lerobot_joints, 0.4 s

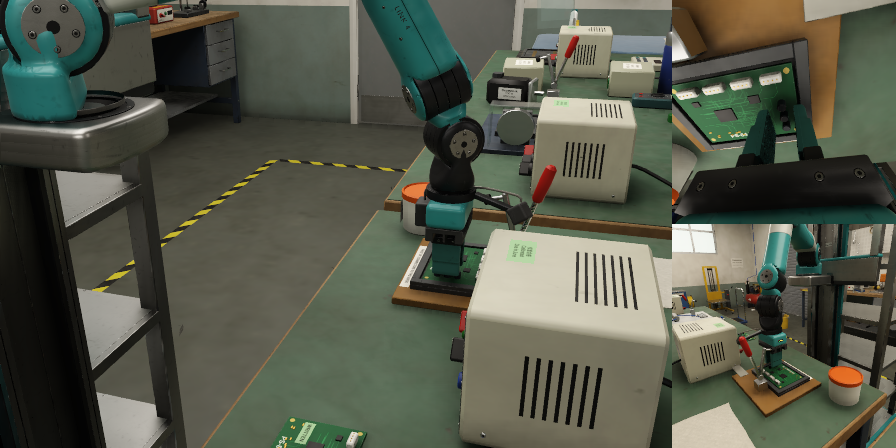R joints -32 67 92 0 20 32, 639 152 50, 0 0 -100, 0 -100 0, 24. Torso joints 831. Camera 780 -763 495, -30 87 -39, 95 32 -2
{"j1.pos": -31.6, "j2.pos": 66.9, "j3.pos": 92.4, "j4.pos": 0.0, "j5.pos": 20.4, "j6.pos": 31.5, "grip.pos": 26, "t1.pos": 831.5}

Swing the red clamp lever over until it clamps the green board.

{"j1.pos": -36.4, "j2.pos": 57.6, "j3.pos": 96.3, "j4.pos": 4.2, "j5.pos": 20.9, "j6.pos": 34.6, "grip.pos": 38, "t1.pos": 831.5}
